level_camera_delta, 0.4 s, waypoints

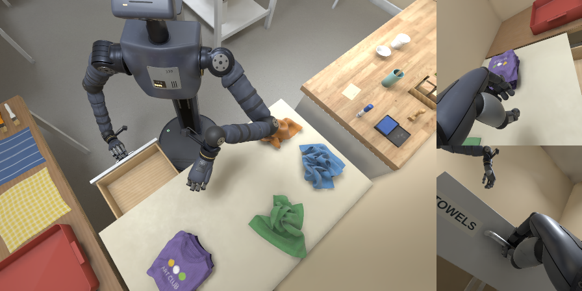R -495 1125 397, 60 34 -73, 27 -94 -22, 0, tips 15 41 123, 18 50 125, 4 49 123, -13 50 121, -29 52 110. L -79 816 194, -14 99 -9, 38 14 92, 25, tips 15 -27 124, 21 -67 125, 4 -66 125, -13 -67 122, -28 -69 110. Base. Camera 1839, 2 92 38, 100 -2 0

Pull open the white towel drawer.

R499499500501500499503t500494500i502505500m500504500r500504500l498506501 L500500500500500500501t500501500i500500500m500500500r500500500l500500500 B500500500
